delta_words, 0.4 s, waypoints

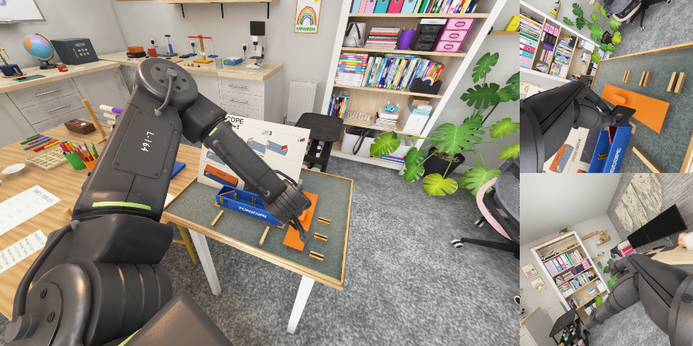R 528 230 -30, -19 15 97, 92 -31 23, 81, tips 13 -10 103, 18 89 104, 3 90 105, -11 90 102, -24 88 86. L 96 469 377, -20 94 26, -76 2 -65, 0, tips 13 -33 105, 13 -47 106, 6 -37 57, -9 -34 51, -18 -34 46. Base. Head 40 39. Camera 596, 0 63 77, 100 0 0

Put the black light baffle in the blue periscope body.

R left 1 tipaway 0 L left 59 down 3 away 51 tipaway 1 cw 25 tipleft 1 open 1t501494498i501506498m500500500r500500500l500500500 B500500500 E499500
